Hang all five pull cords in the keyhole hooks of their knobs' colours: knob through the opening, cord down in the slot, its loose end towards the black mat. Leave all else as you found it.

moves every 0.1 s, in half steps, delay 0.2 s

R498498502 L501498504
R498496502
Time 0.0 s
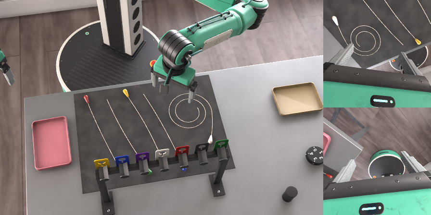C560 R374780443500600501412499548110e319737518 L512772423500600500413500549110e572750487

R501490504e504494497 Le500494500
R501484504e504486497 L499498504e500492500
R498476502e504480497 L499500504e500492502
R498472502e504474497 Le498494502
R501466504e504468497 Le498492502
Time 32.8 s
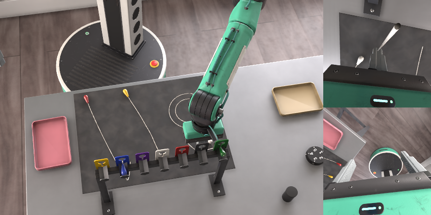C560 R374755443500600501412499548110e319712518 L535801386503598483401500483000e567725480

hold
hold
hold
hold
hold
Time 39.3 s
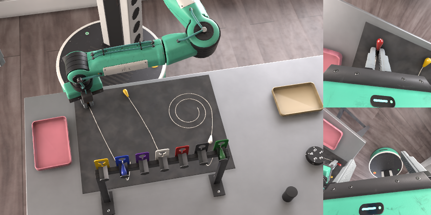C560 R374755443500600501412499548110e319712518 L443805430500600501592500539006e533744454

L500476498
L501450494500498500500e497478492
L500420490500488500500e498468490
L502398488500472500500e496468490
L502386486500446500500e496466490
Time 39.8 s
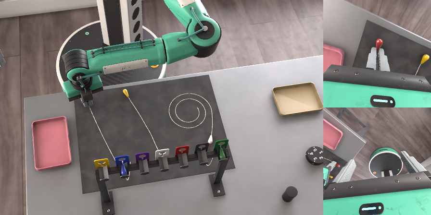C560 R374755443500600501412499548110e319712518 L444798429500600501592500540006e533740453

L501384484500422498500
L501384484500410498500
L501384484500406498500
L502384486500406500500e481454485
L504386485500406500500e484432486
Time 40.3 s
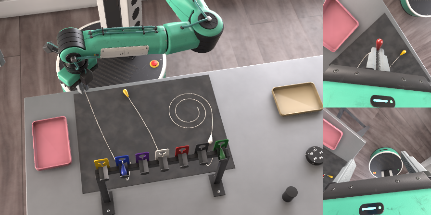C560 R374755443500600501412499548110e319712518 L444768424499600500550500587006e531730450

Re504500497 L511386482500404498500e493414493
L521390480500404498500e498412500
L543402477500404500500e516418514
L565418474500404500500e530442522
L587450472500406500500
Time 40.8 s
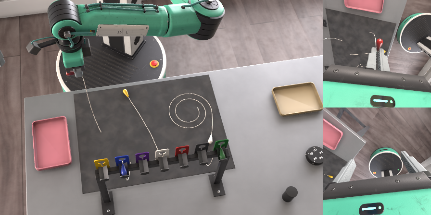C560 R374755443500600501412499548110e319712518 L448738419500600500464500593006e532709450

L603482472500404498500
L607510475500406498500
L604526478498408498500
L606536477498414498500
L605538474500426500500
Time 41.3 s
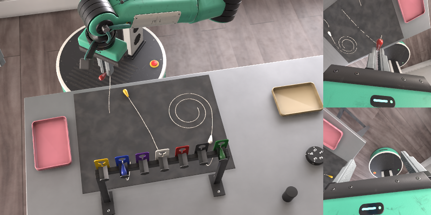C560 R374755443500600501412499548110e319712518 L474731411500600500405500530006e548709460

L604538464500452500500e540512536
L600536454500478498500
L593530437498492498500
L579526423
L559516410
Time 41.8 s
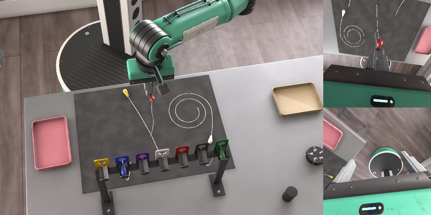C560 R374755443500600501412499548110e319712518 L502742400500600501401500483006e558713469

L540508407
L522500420
L509498442e454486463
L502496471
L499494492
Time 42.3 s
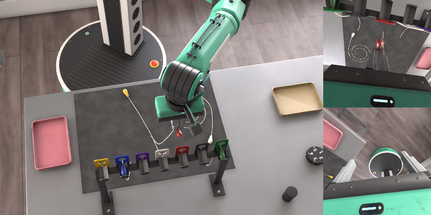C560 R374756443500600501412499548110e319712518 L515746377500600500402500482006e548712460

L498496502500502500500
hold
hold
hold
hold
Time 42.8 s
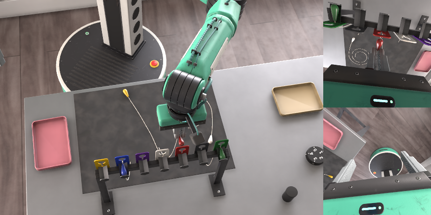C560 R374755443500600501412499548110e319712518 L515746374500600500401500483006e547711459

L497496505
hold
hold
hold
hold
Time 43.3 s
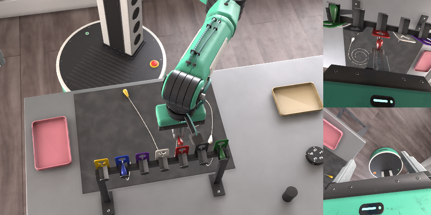C560 R374755443500600501412499548110e319712518 L514745374500600500401500483006e546711459

hold
hold
hold
hold
hold
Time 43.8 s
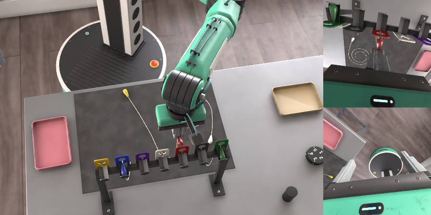C560 R374755443500600501412499548110e319712518 L514746374500600500401500483006e546711459

hold
hold
hold
hold
hold
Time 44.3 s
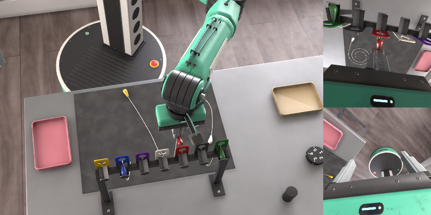C560 R374755443500600501412499548110e319712518 L514746374500600500401500483006e546711459

hold
hold
L500498498500500500509
L503498493
L502498490500500500509
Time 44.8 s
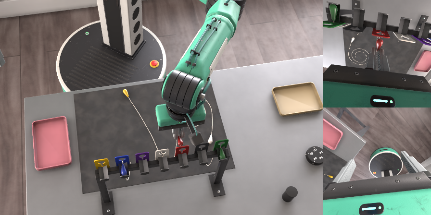C560 R374755443500600501412499548110e319712518 L515746374500600500401500483006e546711459

L502496490
L501490492498500500509
L499486494
L499480496
L500480498
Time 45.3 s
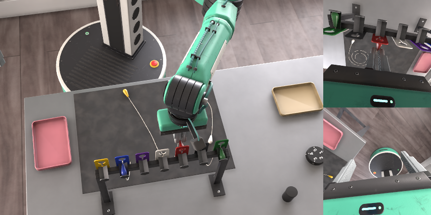C560 R374755443500600501412499548110e319712518 L515745370500600500401500483007e543710457

L501488496
L501498492
L500506490
L502510490
L503508493
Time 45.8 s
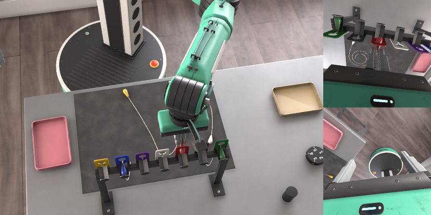C560 R374755443500600501412499548110e319712518 L516743368500600500401499483007e541710455

L501504496
L498500500
hold
L499498504
hold
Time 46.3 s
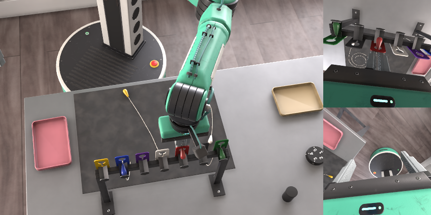C560 R374755443500600501412499548110e319712518 L516745366500600500401500483007e539710454

hold
hold
hold
hold
hold
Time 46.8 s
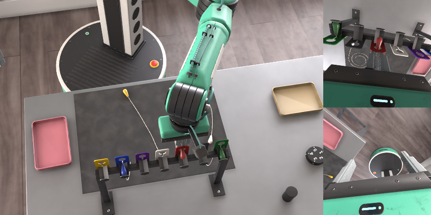C560 R374755443500600501412499548110e319712518 L516745366500600500401500483007e540710454

L499496504500500500510
L499496504500500500504
L497496509500500500510
L497498519
L497498523
L498496514
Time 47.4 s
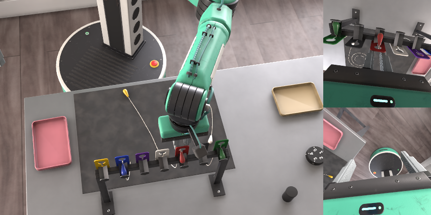C560 R374755443500600501412499548110e319712518 L516745367500600500401500483027e541710455

L497496507
hold
hold
hold
hold
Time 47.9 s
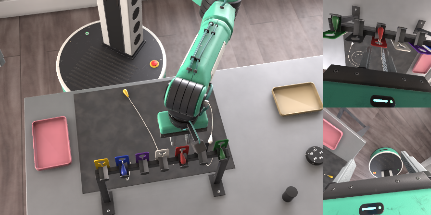C560 R374755443500600501412499548110e319712518 L515745369500600500401500483026e542711456

hold
hold
hold
hold
hold
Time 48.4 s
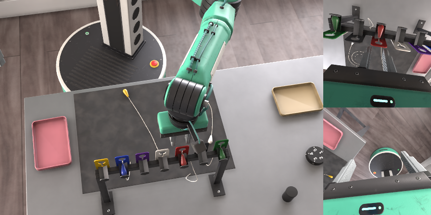C560 R374755443500600501412499548110e319712518 L515745369500600500401500483026e542711456

hold
hold
hold
hold
hold
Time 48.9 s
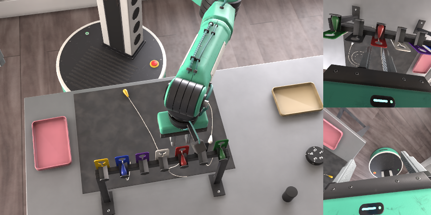C560 R374755443500600501412499548110e319712518 L515745369500600500401500483026e542711456

hold
hold
hold
hold
hold
